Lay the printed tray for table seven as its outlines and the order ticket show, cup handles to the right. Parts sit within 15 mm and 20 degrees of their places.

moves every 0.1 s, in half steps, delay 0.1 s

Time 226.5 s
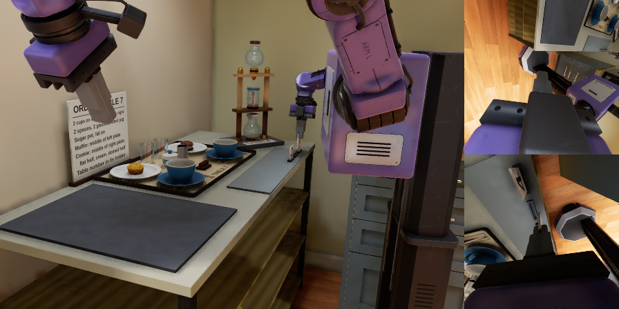C516 R569595660492598484590500456003e626516608 L457528389515585551534447577000e530481382

hold
hold
R500486500
R498472499502500501500
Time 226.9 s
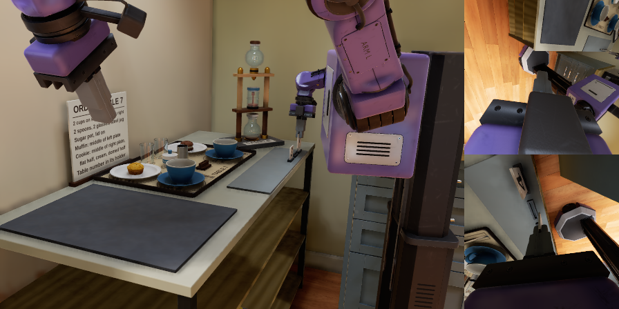C516 R569595660492598484590500456003e626516608 L457528389515585551534447577000e530481382

R486442496503500503500
R469422487507498505500
R434430470507498505500
R401458452508496506500
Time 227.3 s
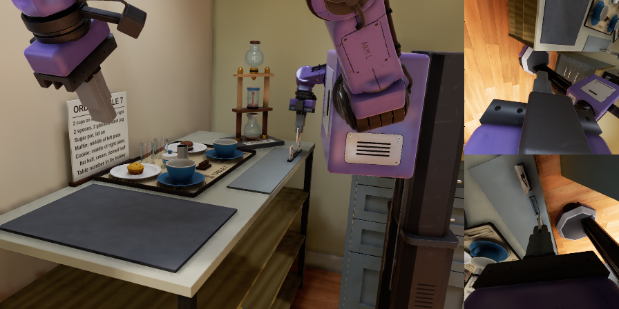C516 R566586659491599487590502456003e627513606 L457528389515585551535447577000e530481382

R375490441508496508500
R364510437508498508500
R362518436508498508500
R363522434508498508500
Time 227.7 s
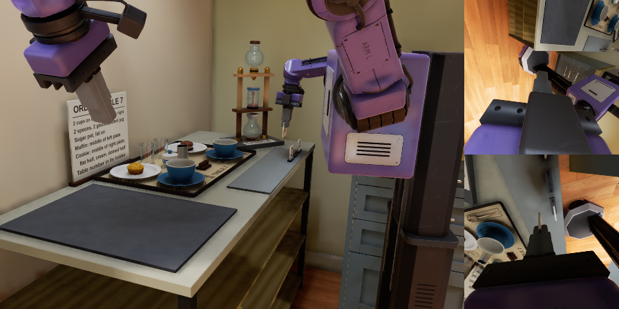C516 R550583651488599490590507458003e624513609 L457528389515585551534447577000e530481382

R363522434508496508500
R363522434508496508500
R363522434508498508500
R362522436510498508500
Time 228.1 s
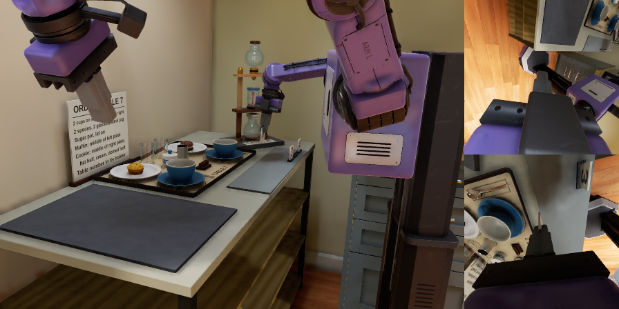C516 R525587640485599495591512460003e610517618 L457528389515585551534447577000e530481382

R363522434510498508500
R363522434510496508500
R363522434507498509500
R362520436507498509500
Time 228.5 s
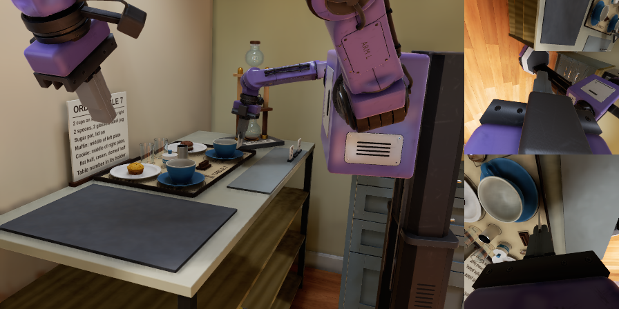C516 R506590631482598499591517462003e598521623 L457528389515585551535447577000e530481382

R368522438507498509500
R377524442508498508500
R407528457507498505500
R440528473
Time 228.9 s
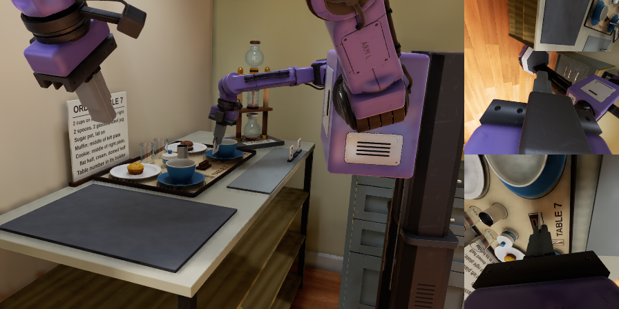C516 R484594621477597502590522463003e579527625 L457528389515585551534447578000e530481382

R472520488
R491510496501500503500
hold
hold
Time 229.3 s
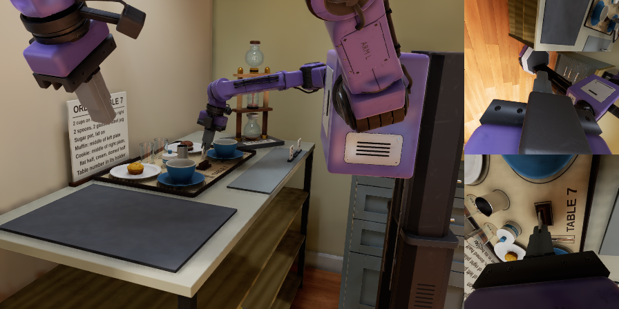C516 R476597617476597504590524464003e572530624 L457528389515585551534447577000e530481382

hold
hold
R500510500
R500518500
R500522500
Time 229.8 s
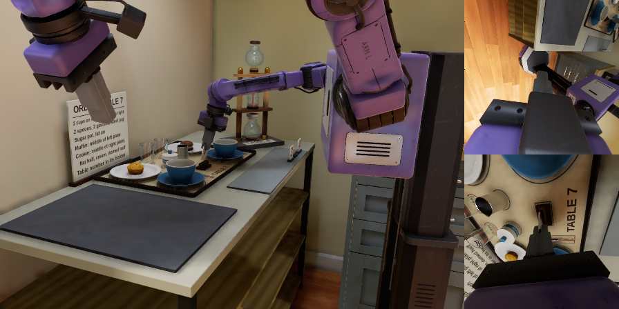C516 R476598617476597504590524464003e572530624 L457528389515585551534447577000e530481382

R500518500
R502510496
R501506492499500497500
R499506493493500486500
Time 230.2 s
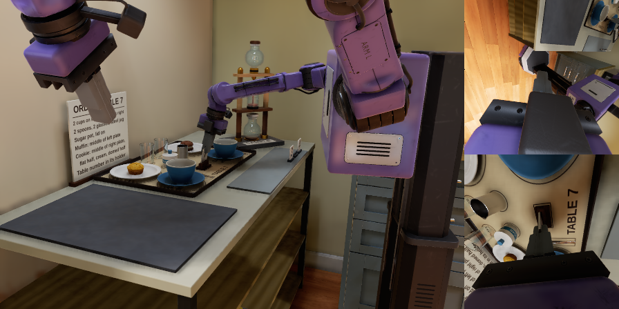C516 R476600617475597504590524464003e572530624 L457528389515585551534447577000e530481382

R492506499485500474500
R489508506476502468500
R488508508472500469500
R493508506479500478500
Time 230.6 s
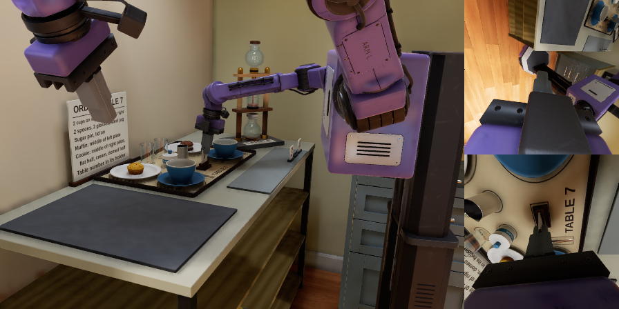C516 R476601617486599498592513463003e566532623 L457528389515585551534447577000e530481382

R497502503488500488500
hold
hold
hold
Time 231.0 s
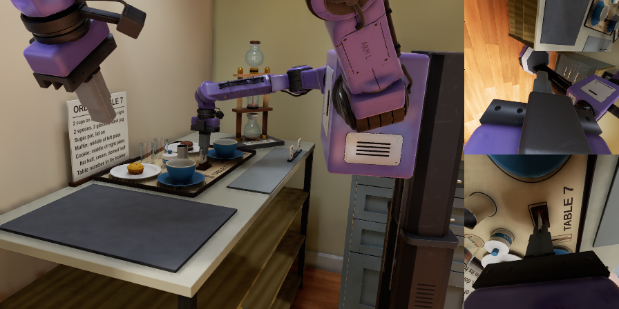C516 R475602617495599488593500462003e560533622 L457528389515585551534447577000e530481382

hold
R499508502495500502500
R500512504491500505517
R502512505
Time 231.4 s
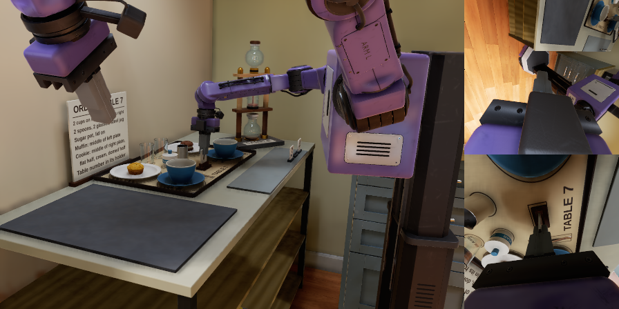C516 R475603618495599486592500462005e560533622 L457528389515585551534447577000e530481382

R501506503495500502500
hold
hold
hold
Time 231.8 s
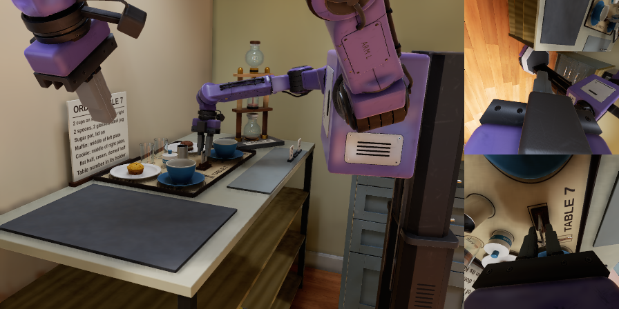C516 R475604618493599484592500462020e561533622 L457528389515585551534447577000e530481382

R502486501
R501466503500502500500
R503428503500508500500
R504396502501518498500
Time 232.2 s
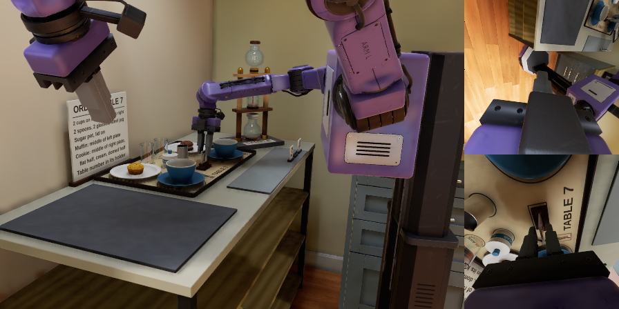C516 R475601618493599484592500461020e561533622 L457528389515585551534447577000e530481382

R504378495502532494500
R504374486505542493500
R503376482505548493500e502474501
R502378479505552493540e499474497
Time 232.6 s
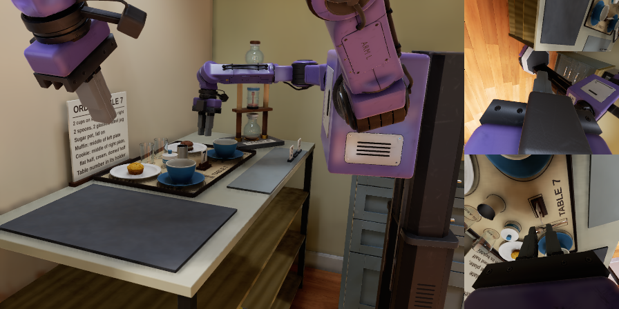C516 R476583617493599487584499446020e563528623 L457528389515585551534447577000e530481382

R503380477505552493540e492476499
R503380477505552493540
R504380476507552494540
R504380476506552496532
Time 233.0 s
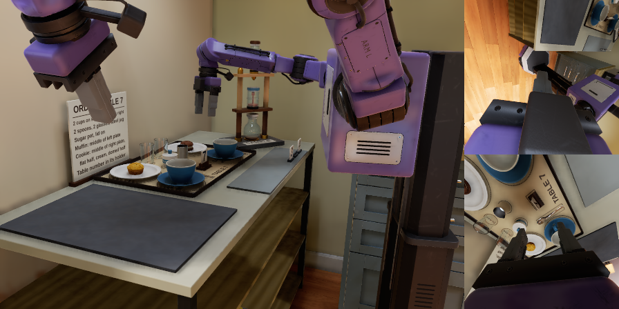C516 R476563614493599492566498425076e563524623 L457528389515585551535447577000e530480382

R504380476506552496500
R504380476505552498500
R504380476505552498500
R504380476505552498500e473448482
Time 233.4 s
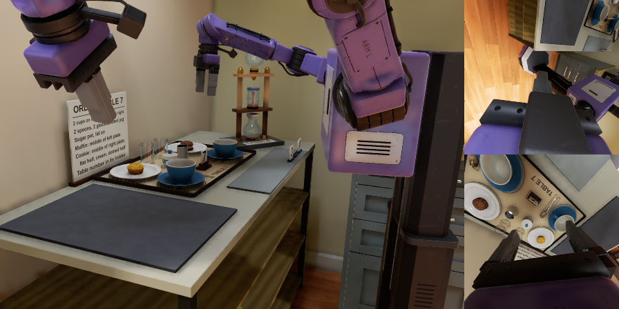C516 R477541609493600498538501408094e559515621 L457528389515585551534447577000e530480382

R503380477504554500500
R501384477504552500500
R501402481504544500500
R502426486504532500500e494438478
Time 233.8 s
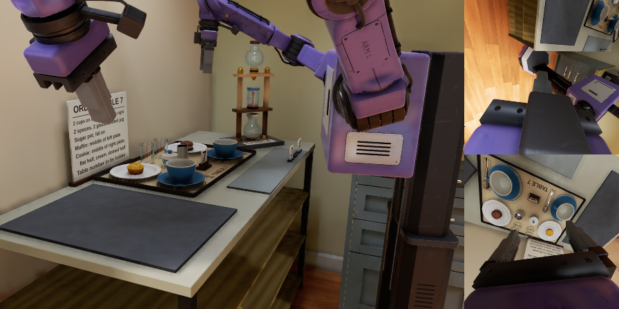C516 R477525606493600502514503401094e556508619 L457528389515585551534447577000e530480382

R501458492e502458486
R502480496502508501500
hold
hold
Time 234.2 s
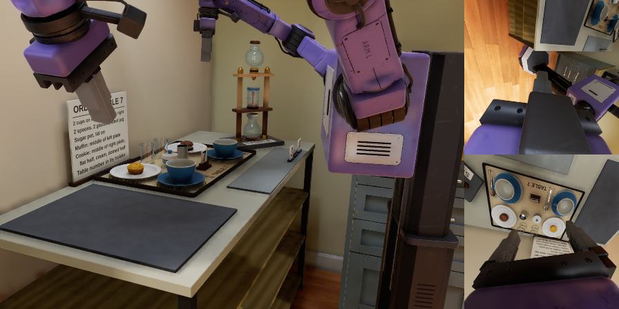C516 R477518604494600504503504400094e555500616 L457528389515585551534447577000e530480382

hold
hold
hold
hold
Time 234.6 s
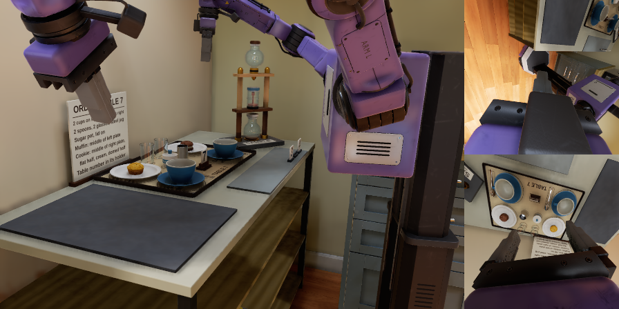C516 R477517604493600504503504400094e555499616 L457528389515585551534447577000e530480382

hold
hold
hold
hold
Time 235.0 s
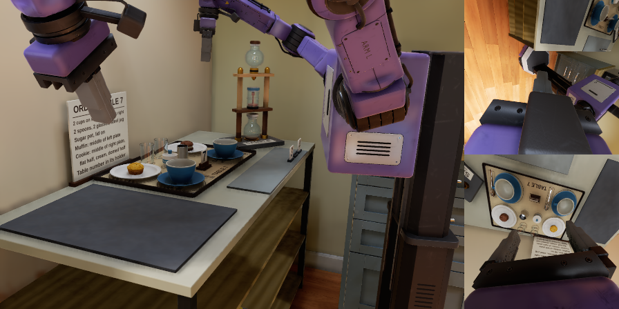C516 R477518605493600504503504400094e555500616 L457528389515585551534447577000e530480382

done
